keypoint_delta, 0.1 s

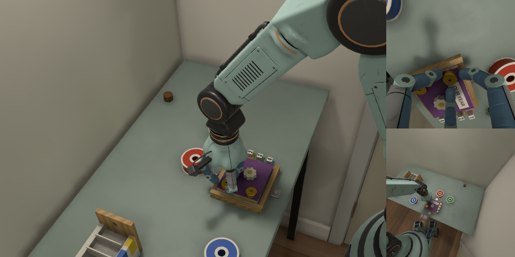R 13 767 597, 0 100 0, -22 0 98, 33, tips 0 -24 146, 21 12 146, -21 12 146. Base. Camera 816, -6 70 71, 100 8 0

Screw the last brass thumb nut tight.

R500501500501499495499499504t500500500i500500500m500500500
